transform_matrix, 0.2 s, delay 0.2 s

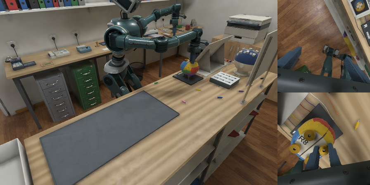R 565 -11 164, 1 1 -100, 48 -88 0, 22. L 369 331 283, 0 0 -100, 19 -98 0, 110. Base. Camera 541 -1210 642, -27 79 -56, 95 31 -2
right matrix: 0.877 0.480 0.009 0.565 0.480 -0.877 0.006 -0.011 0.010 -0.001 -1.000 0.164; gripper: 0.022
left matrix: 0.982 0.189 0.001 0.369 0.189 -0.982 0.000 0.331 0.001 0.000 -1.000 0.283; gripper: 0.110
base: 0.000 0.000 0.000

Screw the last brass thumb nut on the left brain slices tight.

right matrix: 0.896 -0.444 0.003 0.561 -0.444 -0.896 0.004 -0.012 0.000 -0.005 -1.000 0.164; gripper: 0.013
left matrix: 0.982 0.189 0.002 0.368 0.189 -0.982 0.000 0.331 0.002 0.000 -1.000 0.284
